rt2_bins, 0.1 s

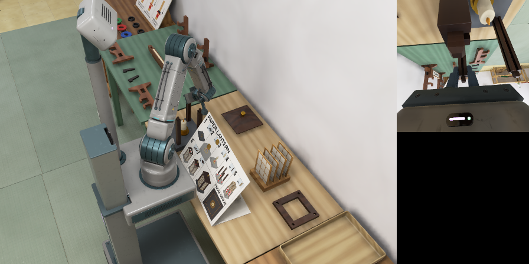R 386 378 204, -3 69 -72, -100 -4 1, 19. Base. Camera -248 -878 1498, 32 59 -74, 89 -46 2

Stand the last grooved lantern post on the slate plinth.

0 128 128 126 128 128 128 253 128 128 128
